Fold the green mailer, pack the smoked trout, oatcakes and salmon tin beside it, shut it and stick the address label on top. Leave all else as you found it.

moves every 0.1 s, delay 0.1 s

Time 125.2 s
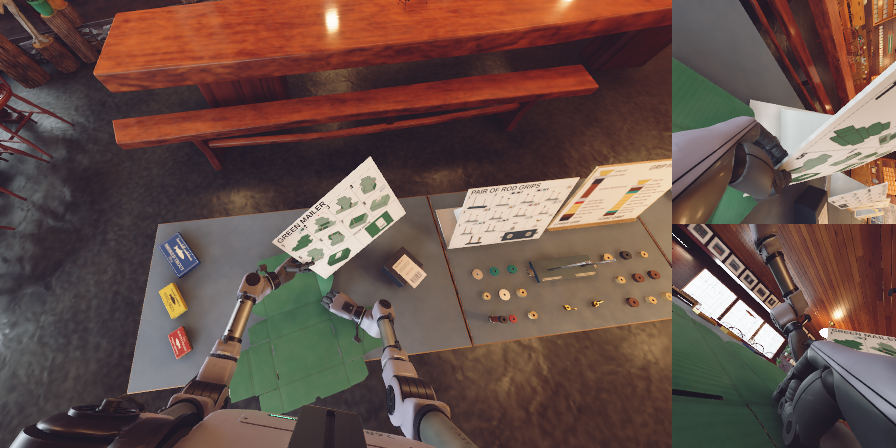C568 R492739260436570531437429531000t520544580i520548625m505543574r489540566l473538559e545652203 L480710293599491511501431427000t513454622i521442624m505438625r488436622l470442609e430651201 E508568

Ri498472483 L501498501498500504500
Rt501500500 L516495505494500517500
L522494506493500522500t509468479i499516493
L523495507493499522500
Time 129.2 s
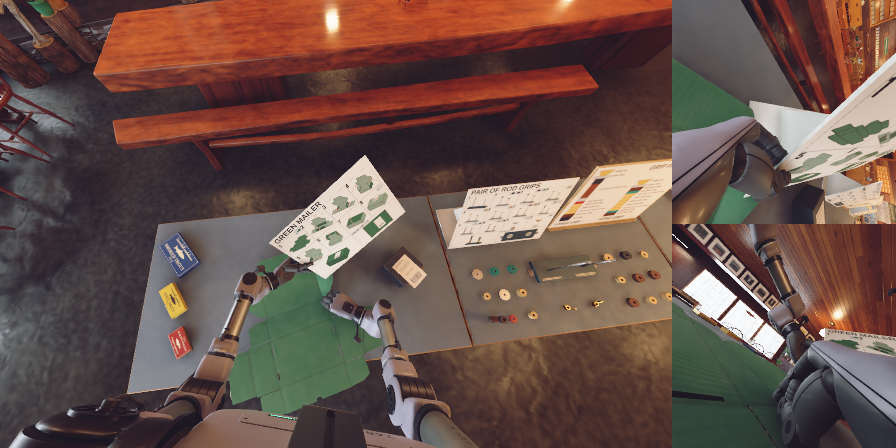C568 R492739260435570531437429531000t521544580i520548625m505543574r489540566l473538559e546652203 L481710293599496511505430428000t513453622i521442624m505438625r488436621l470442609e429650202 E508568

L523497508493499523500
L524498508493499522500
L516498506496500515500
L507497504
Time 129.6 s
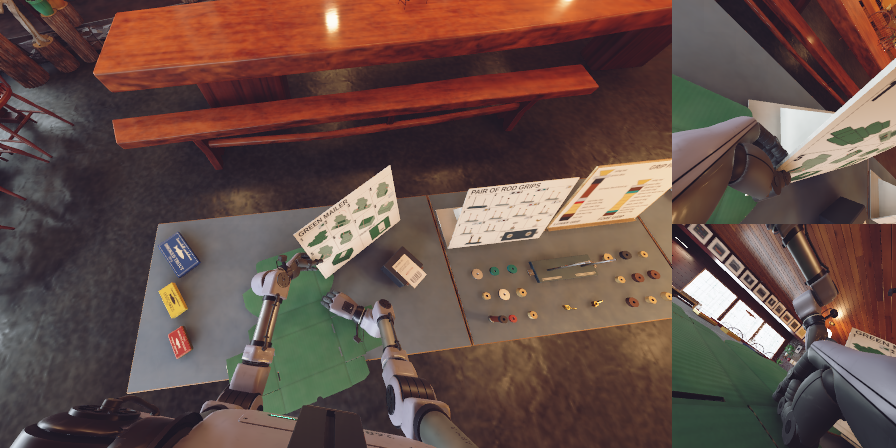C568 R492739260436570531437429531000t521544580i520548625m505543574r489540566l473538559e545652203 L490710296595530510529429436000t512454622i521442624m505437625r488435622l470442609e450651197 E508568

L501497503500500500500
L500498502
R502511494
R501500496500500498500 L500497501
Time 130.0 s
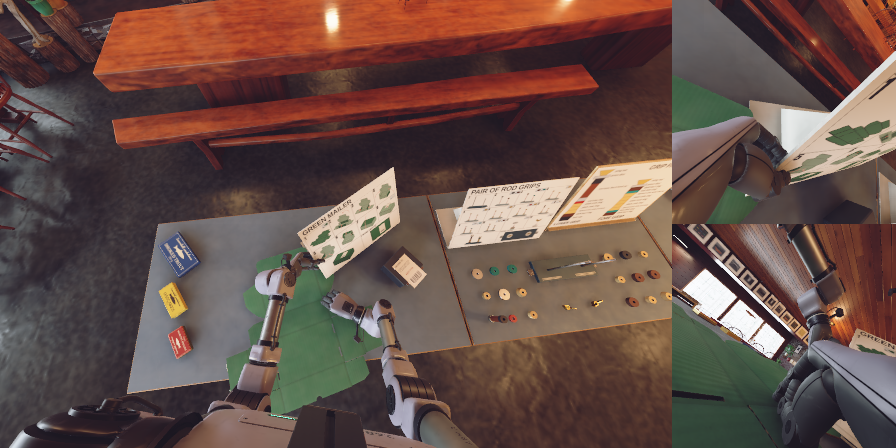C568 R492739260436570531437429531000t521544580i520548625m505543574r489540566l473538559e546652203 L491711296594533511532430436000t512453622i521442624m505437625r488435622l470442609e455650197 E508568

R500484498500500500500 L500496501500500500500
R499480499i498476484
R500488502i499487490 L500499500i499517493r500505499
Ri499493495
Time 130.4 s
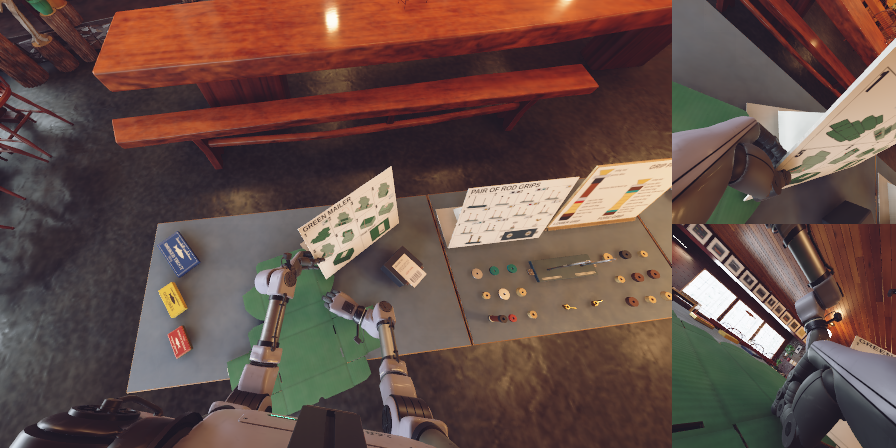C569 R492733260436570531437429531000t521542581i519532617m505543574r489540566l473538559e542652194 L491709297594533511532430436000t513453622i521442624m505439625r488437621l470442609e455650197 E508568

R500500500i500499500
hold
Ri501509505
Ri501507503
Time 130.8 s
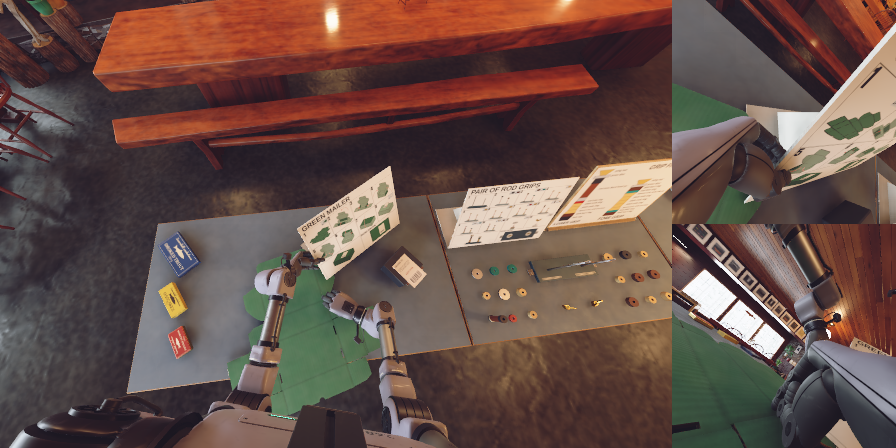C569 R492733260436570531437429531000t521542581i520538621m505543574r489540566l473538559e542651193 L491709297594533511532430436000t513453622i521441625m505439625r488437621l470442609e455650197 E508568

Ri501507503 L501500500
L502500501500501500500 B499499502
Ri500504502 L503500504500502500500 B497498505
Rt500501500 L505500507 B494498509
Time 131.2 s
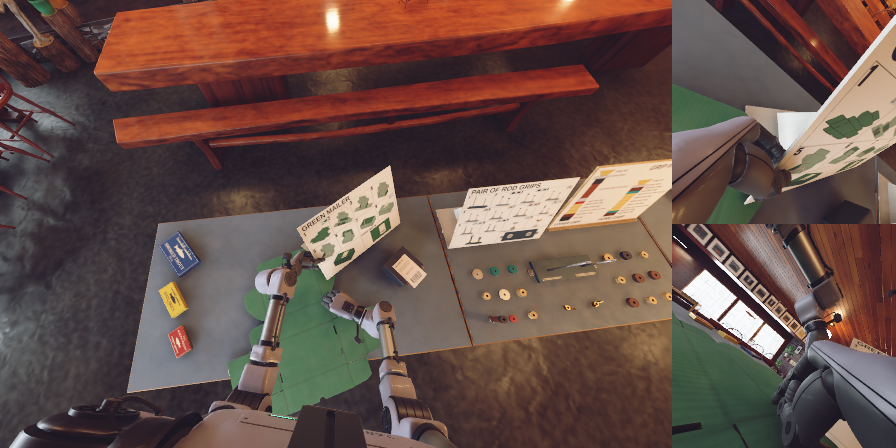C568 R492733260436570531437429531000t521543581i520546624m505543574r489540566l473538559e542652193 L491709297594533510532430436000t513453622i521441625m505439624r488438621l470442609e455650197 E508568

L507500510499503499500t508468479i499518491 B492497513
L509501511499504500500 B490496516
L511500513500504500500 B488495518
L513500513500504500500 B487495520
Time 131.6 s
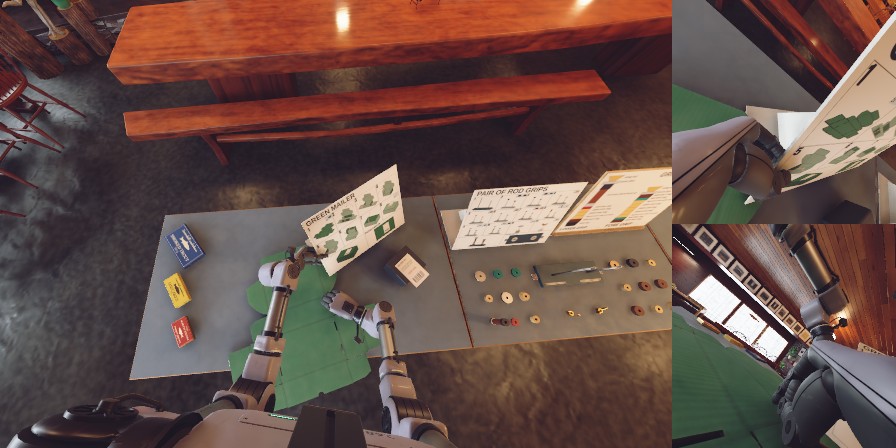C568 R492733260436570531437429531000t521544580i520546624m505543574r489540566l473538559e542652193 L495710301594533506529430435000t513453622i522441624m505439624r488438621l470442609e456651203 E508568

L513500514500505500500 B487495521
L512499515500505500500 B487495521
L512499515500504500500 B487495520
L511500512500504500500 B488495518
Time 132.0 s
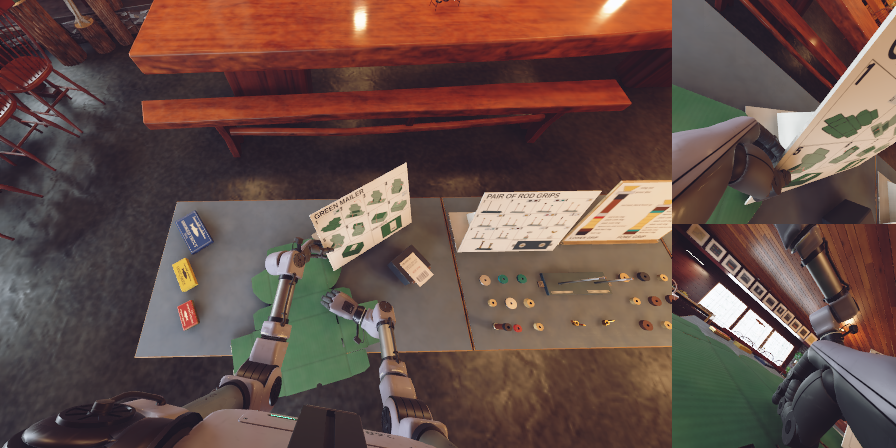C568 R492733260436570531437429531000t521544580i520546624m505543574r489540566l473538559e542652193 L500709307594533500525430433000t513453622i522441624m505439624r488438621l470442609e459651211 E508568

L510500511500504499500 B490496516
L509500509 B492497513
L506499506500502500500 B494497510
L504499503 B497498506
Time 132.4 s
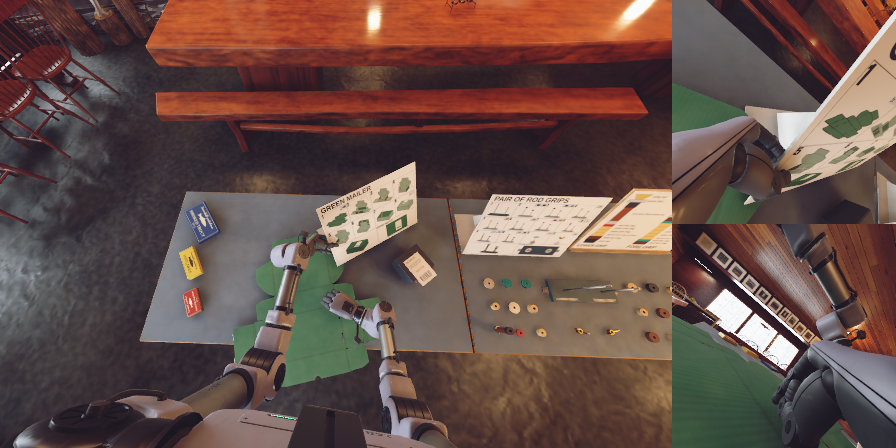C568 R492733260436570531437429531000t521544580i520546624m505543574r489540566l473538559e542651193 L504710311594533496522430432000t513453622i522441624m505439624r488438621l470442609e461651218 E508568

hold
hold
hold
hold
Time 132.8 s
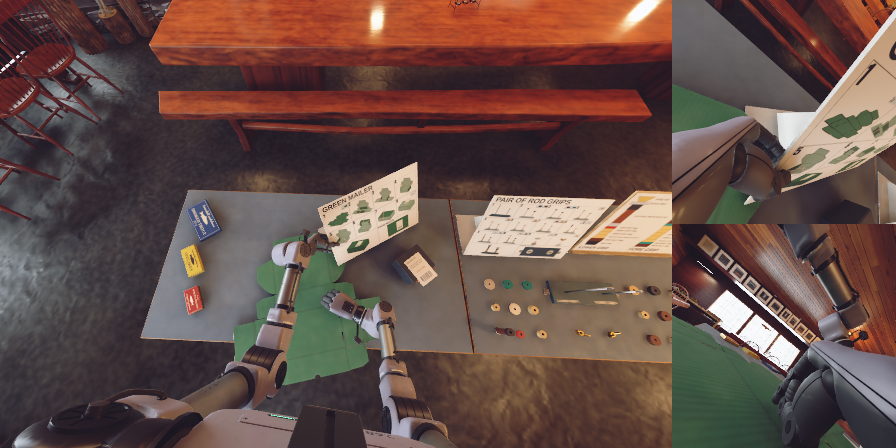C568 R492733260436570531437429531000t521544580i520546624m505543574r489540566l473538559e542651193 L505709312594533495521430432000t513453622i522441624m505439624r488438621l470442609e462651218 E508568

L500498500
hold
hold
hold
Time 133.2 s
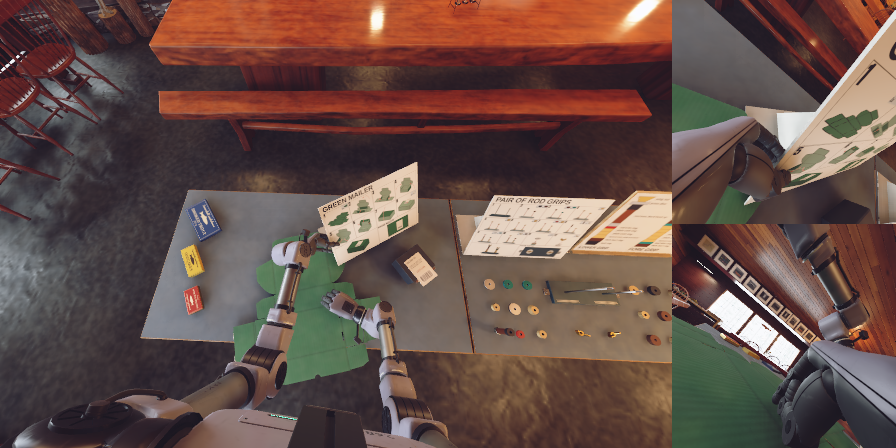C568 R492733260436570531437429531000t521544580i520546624m505543574r489540566l473538559e542651193 L505709312594533495521430432000t513453622i522441624m505439624r488438621l470442609e462651218 E508568

hold
hold
R499501511499501497500 L495506499501501495500
R498503520499501494500 L491512499503501491500
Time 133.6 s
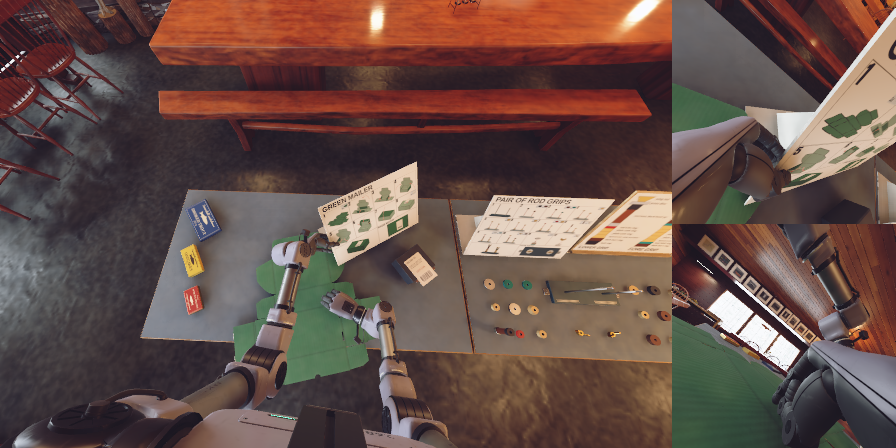C569 R492733260436571531437429532000t521544580i520546624m505543574r489540566l473538559e542651193 L505709312595532495520430432000t513453622i522441624m505439624r488438621l470442609e462651218 E508568

R497509516499500495500 L491509500502500493500
R499515504
R502518499 Lm500511495r500501500
R501516500
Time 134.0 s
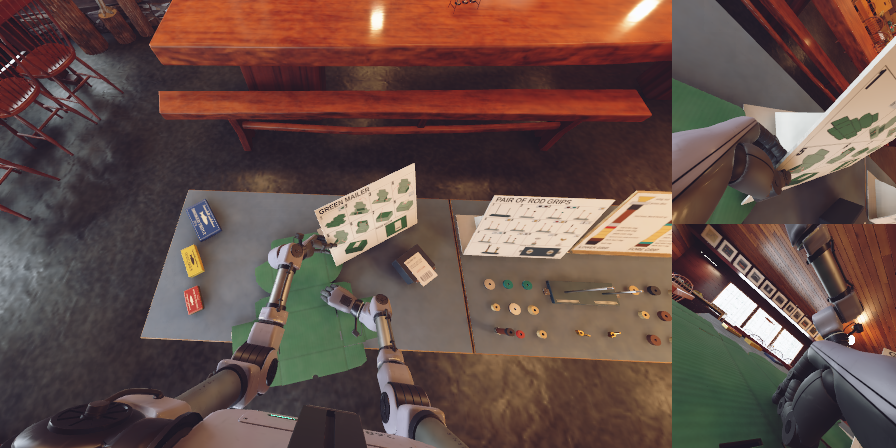C568 R491738265440574530433433533000t521544580i520547624m505543574r489540566l473538559e542652200 L502712311597525496515430430000t513453622i522441624m505439624r488438621l470442609e456652219 E508568

R500511500
L500498501
hold
hold
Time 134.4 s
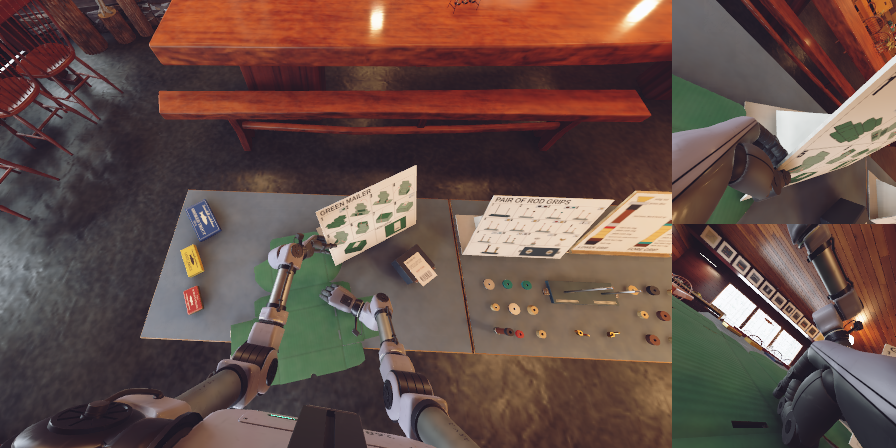C568 R492739266439573530434432532000t521544580i521553626m505543574r489540566l473538559e544651206 L502713312597526496515430430000t512453622i522441624m505438624r488436622l470441609e456652219 E508568

Ri499493498
hold
Ri499492497
Ri499487496
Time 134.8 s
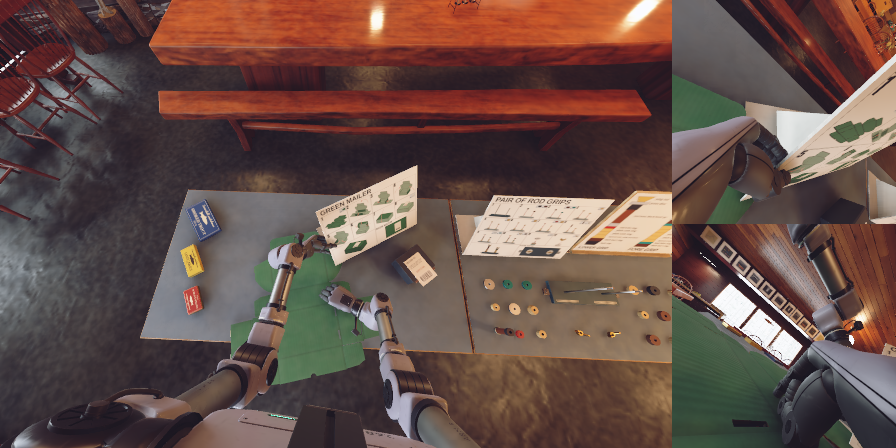C568 R492739266439573530434432532000t521544580i521555627m505543574r489540566l473538559e544651206 L503712312597526496515430430000t512453622i522441624m505438624r488436622l469441609e456652219 E508568

Ri499485495
Ri499484494
Ri499483494 L499498499500500498500
Ri499483494 L493491490508502491500
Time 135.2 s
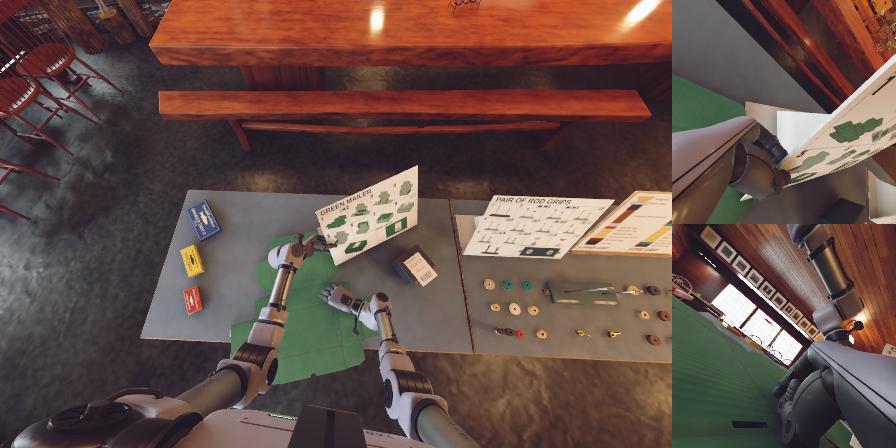C568 R491739266439573530434432532000t521544580i521554627m505543574r489540566l473538559e544651206 L503712312597525495515430430000t512453622i522441624m505438625r488436622l469441609e456652220 E508568

Ri499483493 L485482479518504483500
Ri498482493 L480478472522505478500
Ri498481492 L479482470522507477500t508469480i498518492r500504499l500501500
L479486471522509478500
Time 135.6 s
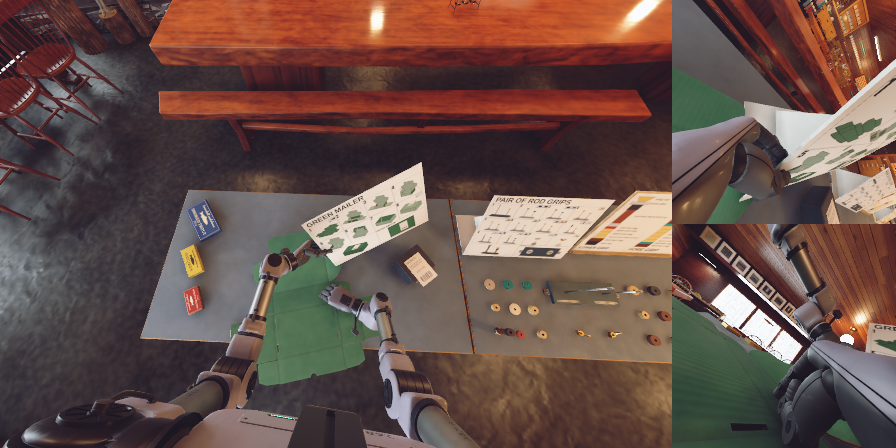C568 R491739266439573530434432532000t521544580i521553626m505543574r489540566l473538559e544651206 L497705303600503493496449414000t512453622i522441624m505438624r488436622l469441609e444653213 E508568

L482489476518508482500
L496498497501501497500
Ri498482492 L512506517486495511500
Ri498481492 L520511524479492518500
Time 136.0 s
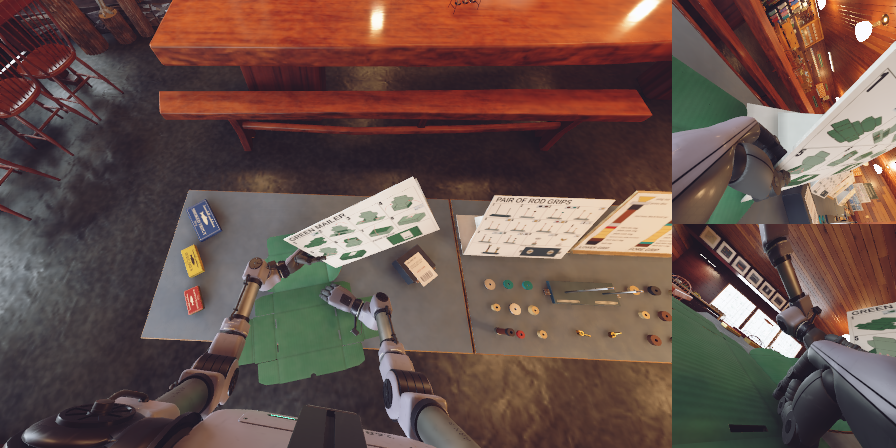C568 R491739266439573531435432532000t521544580i521552626m505543574r489540566l473538559e544651206 L492701297599490486484466407000t512453622i521442624m505438624r488437622l469441609e434652214 E508568

L519516526477493520500
Ri498480491 L518518526477494520500
Ri498479490 L506506509491497507500
Ri498479490 L491488486511502490500
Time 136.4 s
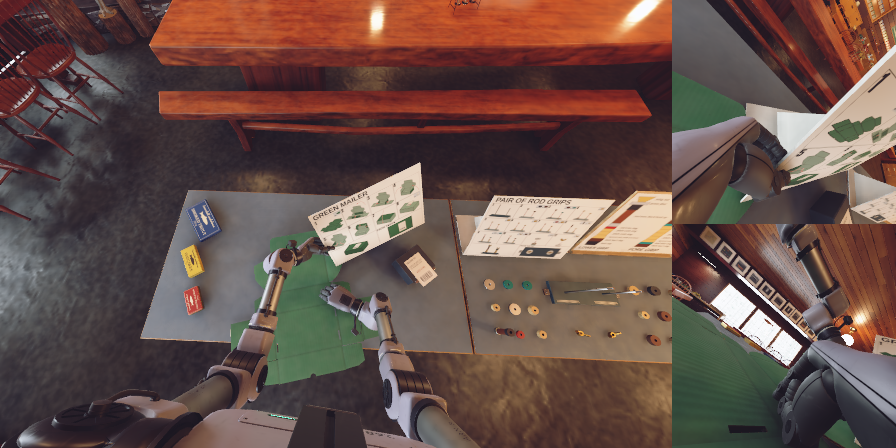C568 R491739266439573531435432532000t521544580i521551626m505543574r489540566l473538559e544651206 L501709309598517496508436424000t512453622i522441624m505438624r488437622l470441609e450652216 E508568

L480481474521506481500
L479484471522508479500
Ri498477489 L479487471522509478500
L487493484
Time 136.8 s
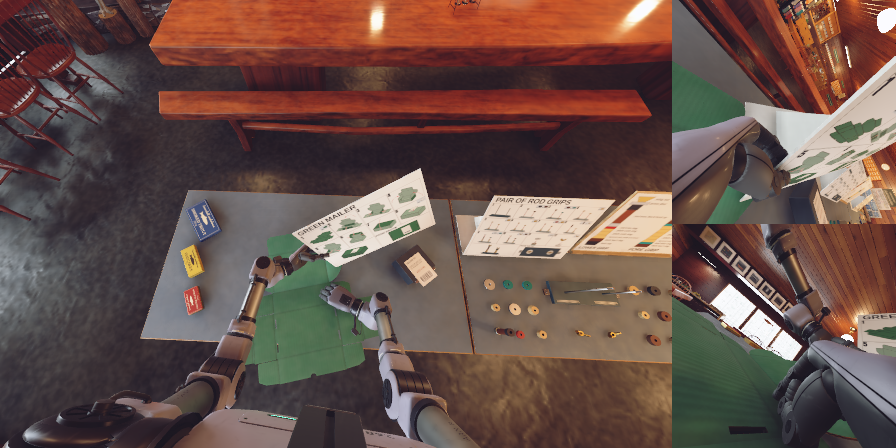C568 R491739266439573531435432532000t521544580i521551626m505543574r489540566l473538559e544651206 L494702298599494488487461409000t512453622i521441624m505438624r488437622l470441609e438652212 E508568

Ri498476488 L502502506494498504500
Ri498477488 L516508521481493515500
L520513525478492519500
Ri498477488 L519517526478493521500
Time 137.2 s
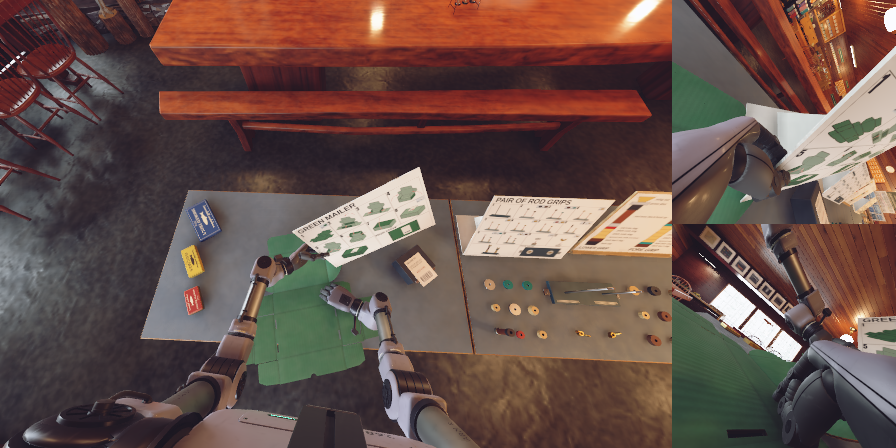C568 R490739266439573531435432532000t521544580i521549625m505543574r489540566l473538559e544651206 L496704302600501493494451413000t512453622i521442624m505438624r488437622l469441609e438652212 E508568

L515514520482495516500
L501499499499500500500
Ri498476487 L486485481516504486500
L479482473522507479500
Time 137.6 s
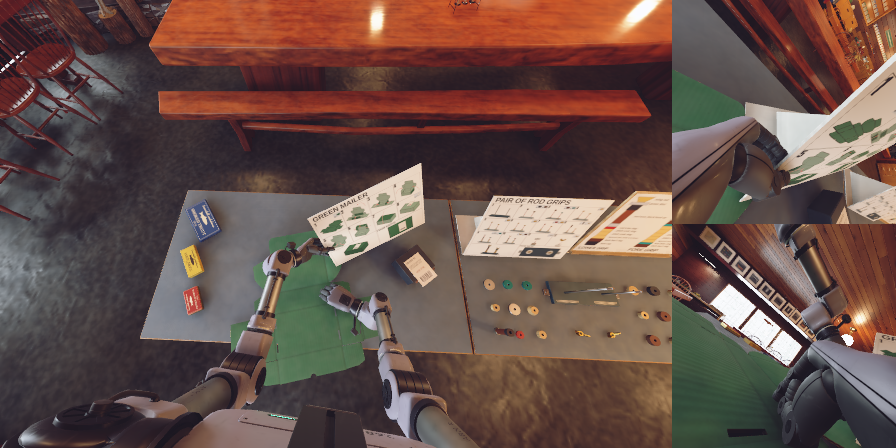C568 R490739266439573531435432532000t521544580i521549625m505543574r489540566l473538559e544651206 L500707306599512495503441420000t512453622i521442624m505438624r488437622l470442609e450652215 E508568

Ri498476487 L479485471523509478500
L481488475520508481500
Ri498476487 L493496492505502494500
L509504513489496509500
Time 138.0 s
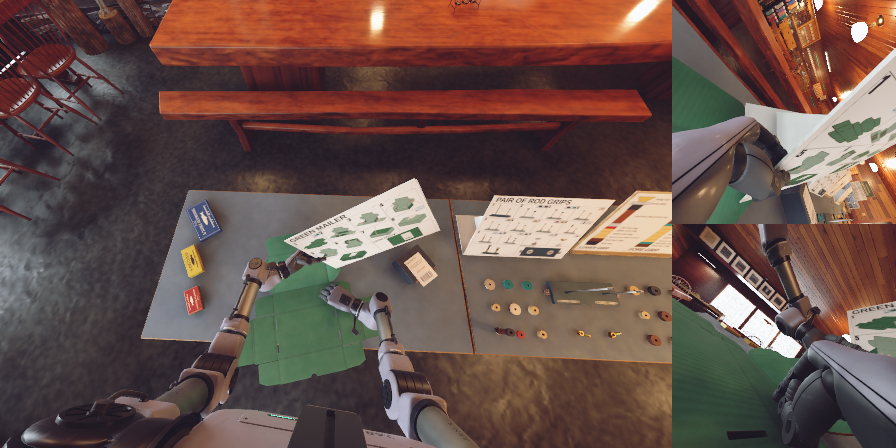C568 R490739266439573531435431532000t521544580i520548625m505543574r489540566l473538559e544651206 L492701296598488485482468407000t512453622i521442624m505439624r488437622l470442609e434652214 E508568

Ri498476487 L519509524480493517500
L520515526477492520500
Ri498475486 L519519526478493521500
L510510512489497510500
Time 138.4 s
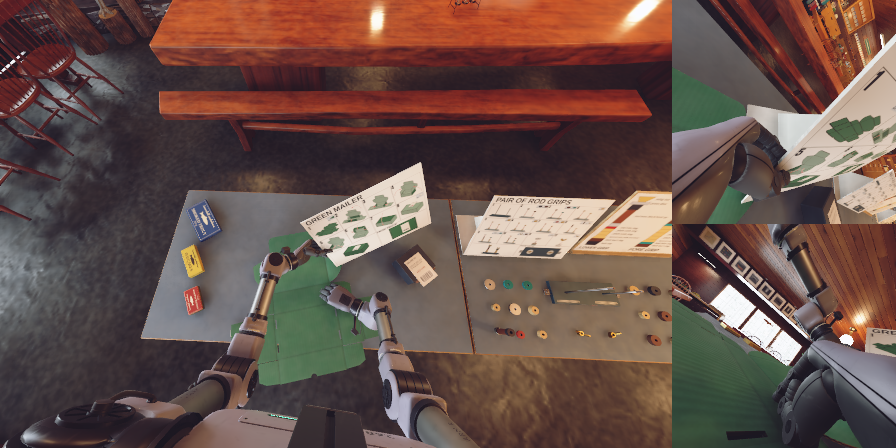C568 R490739266439573531435431532000t521544580i520547625m505543574r489540566l473538559e544651206 L499707307599512495503441420000t512453622i521442624m505439624r488437622l470442609e445653213 E508568

L493492489508502492500
L480482475519505482500
L478483470522507479500
Ri498475486 L479487470523509478500
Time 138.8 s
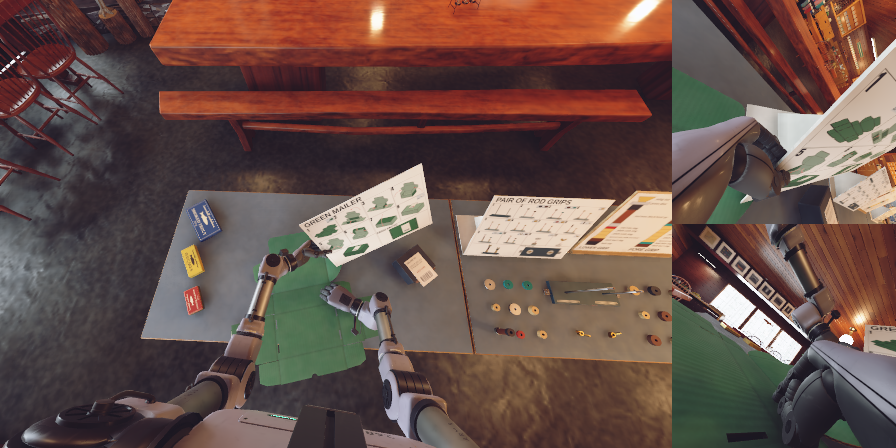C568 R490739266439573531435432532000t521544580i520548625m505543574r489540566l473538559e544651206 L497704302600502493495451413000t512453622i521442624m505438624r488437622l470442609e443653213 E508568

L484492479516507484500t510468480i499517493l500502500
L498501500498499501500
Ri498476486 L514508517484494513500
L520513523478492519500
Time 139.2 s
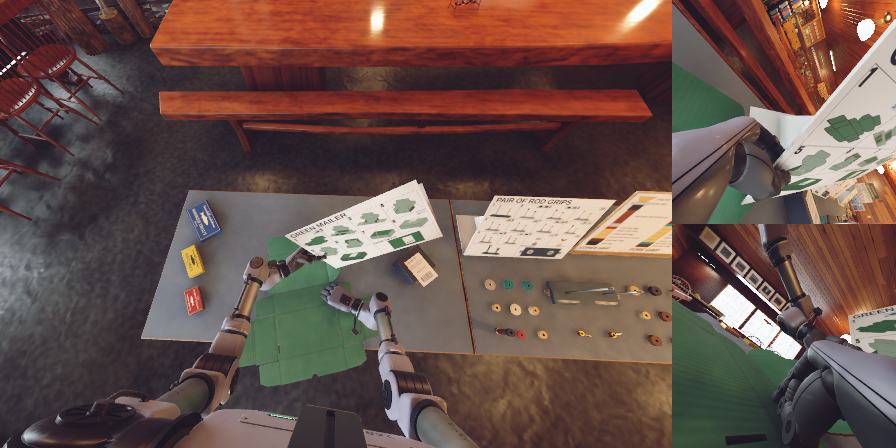C568 R490739266439573531435431532000t521544580i520546624m505543574r489540566l473538559e544651206 L494702299599494488487461409000t513453622i521441624m505439624r488437622l470442609e434652214 E508568

L520518525477492521500t509469480l500503499
L517517522480494518500
L504503503495499504500
L488486483513503487500
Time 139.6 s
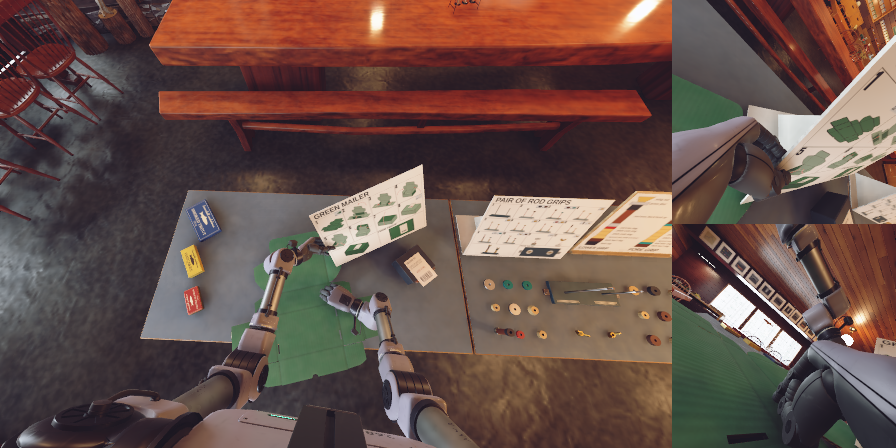C568 R490739266439573530435432533000t521544580i520548625m505543574r489540566l473538559e543651206 L501710309598517495507436423000t512453622i522441624m505439624r488437622l470442609e451652216 E508568

L479482473521506480500l500501500
L478484471522508478500
L478487471521509479500
L489495488509503491500
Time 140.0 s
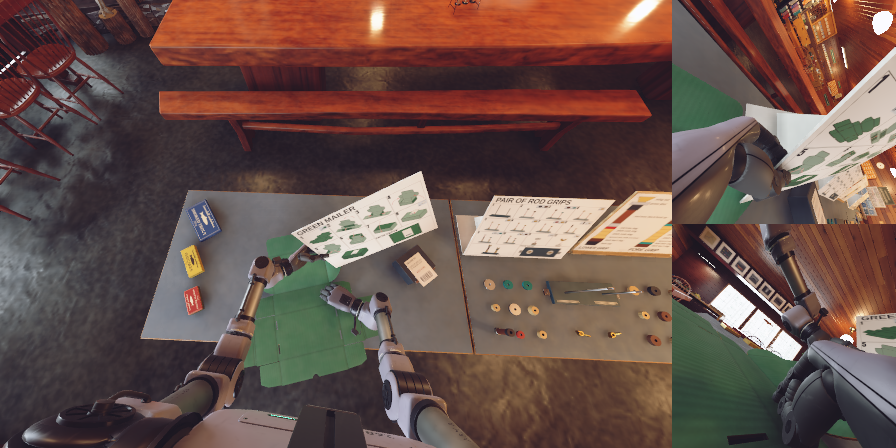C568 R491739266439573530435431532000t521544580i520547625m505543574r489540566l473538559e544651206 L494702298599492487485463408000t513453622i521441624m505438624r488437622l470442609e437652213 E508568

L506504510491496507500
L519509522480493516500
L520514525478493520500
L519518526477493521500
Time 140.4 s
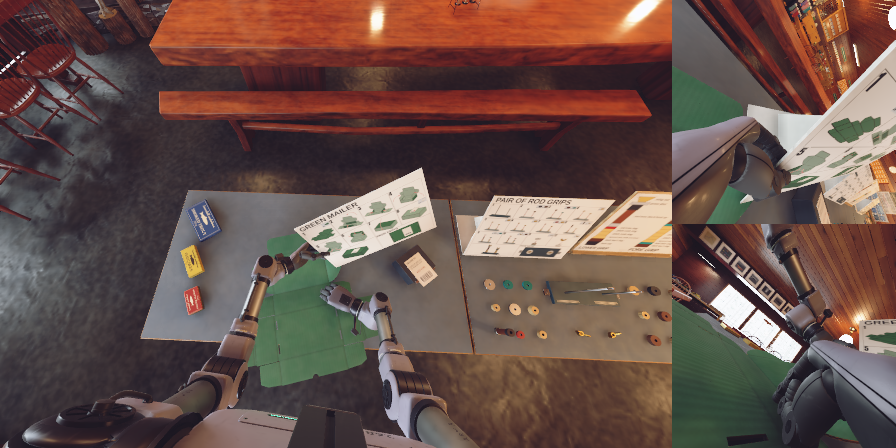C568 R490739266439573530435431532000t521544580i520547624m505543574r489540566l473538559e544651206 L497705303600503493495449414000t513453622i521441624m505439624r488437622l470442609e439652213 E508568

L511512515486495513500
L496495494504501496500l500502499
L484483478517505483500
L478482471522507479500
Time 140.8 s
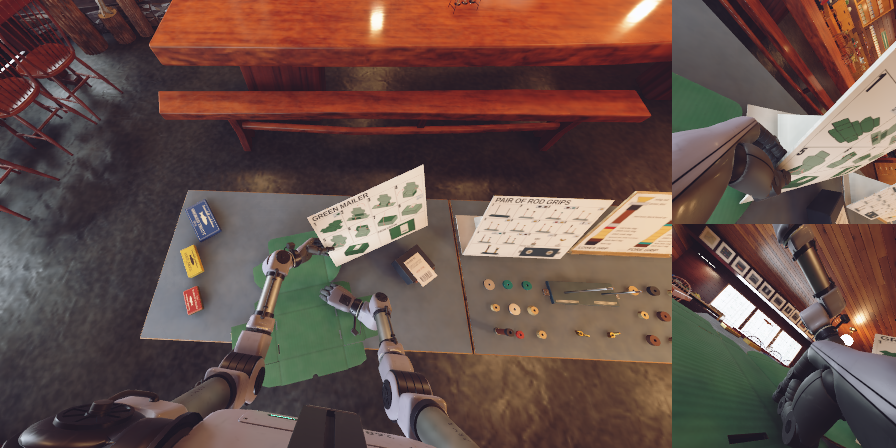C568 R490739266439573530435431532000t521544580i520547625m505543574r489540566l473538559e543651206 L499707306599510494501442418000t513453622i521441624m505439624r488437622l470442609e449653215 E508568

L479487470522509479500i499518492l500501500
L481491476518508483500
L495499496502501497500
L512507515485494511500
